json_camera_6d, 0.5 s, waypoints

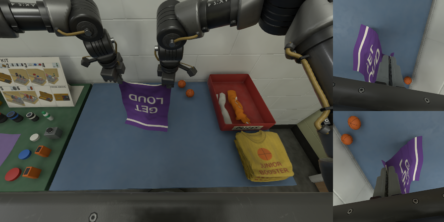R 11 -117 606, -1 35 94, -12 93 -35, 3. L -212 -139 620, -1 35 94, 13 -93 34, 2. Base. Head 0 54. Camera 1509, 0 -58 -81
{"right": {"position": [0.011, -0.117, 0.606], "rotation": [0.993, 0.112, -0.037, -0.118, 0.929, -0.350], "gripper": 0.003}, "left": {"position": [-0.212, -0.139, 0.620], "rotation": [-0.992, -0.123, 0.038, 0.128, -0.930, 0.345], "gripper": 0.002}, "base": [0.000, 0.000, 0.000], "head": [-0.001, 0.949]}

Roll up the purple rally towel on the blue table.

{"right": {"position": [0.012, -0.186, 0.581], "rotation": [1.000, 0.000, 0.007, 0.002, 0.957, -0.291], "gripper": 0.002}, "left": {"position": [-0.212, -0.186, 0.580], "rotation": [-1.000, 0.000, -0.011, -0.003, -0.958, 0.287], "gripper": 0.001}, "base": [0.000, 0.000, 0.000], "head": [-0.002, 0.949]}
